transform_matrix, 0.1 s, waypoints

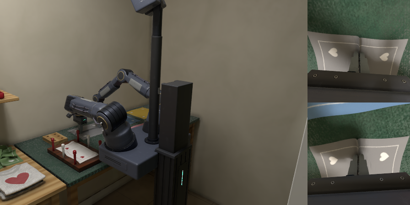R 627 -166 13, 0 0 -100, -100 8 0, 2. L 637 -8 13, 0 0 -100, 100 -7 0, 2. Base. Camera -712 883 680, 59 -76 -27, -78 -62 4
right matrix: -0.079 -0.997 0.003 0.627 -0.997 0.079 0.004 -0.166 -0.005 -0.003 -1.000 0.013; gripper: 0.002
left matrix: 0.071 0.997 0.001 0.637 0.997 -0.071 -0.002 -0.008 -0.001 0.002 -1.000 0.013; gripper: 0.002
base: 0.000 0.000 0.000

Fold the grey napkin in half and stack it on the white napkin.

right matrix: -0.077 -0.997 0.003 0.627 -0.997 0.077 -0.002 -0.166 0.002 -0.003 -1.000 0.027; gripper: 0.003
left matrix: 0.071 0.997 -0.005 0.638 0.997 -0.071 0.005 -0.008 0.005 -0.005 -1.000 0.027; gripper: 0.001
